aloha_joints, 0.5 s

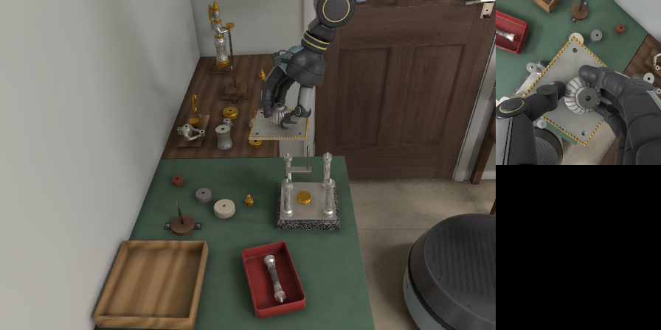R joints -37 24 -14 104 16 26 56, 736 336 270, 40 21 -89, 70 -70 15, 49, tips 0 -30 175, 30 9 173, 0 42 178, -30 34 178. Torso joints 509. Camera 511 1175 808, 28 -73 -62, -95 -30 -8
[-0.651, 0.426, -0.246, 1.822, 0.273, 0.448, 0.983, 0.32, 0.000, -0.030, 0.175, 0.030, 0.009, 0.173, 0.000, 0.042, 0.178, -0.030, 0.034, 0.178, 0.509]

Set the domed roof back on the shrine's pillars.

[-0.709, 0.401, -0.267, 1.859, 0.240, 0.433, 1.022, 0.22, 0.000, 0.001, 0.162, 0.030, 0.009, 0.173, 0.000, 0.021, 0.174, -0.030, 0.010, 0.172, 0.509]
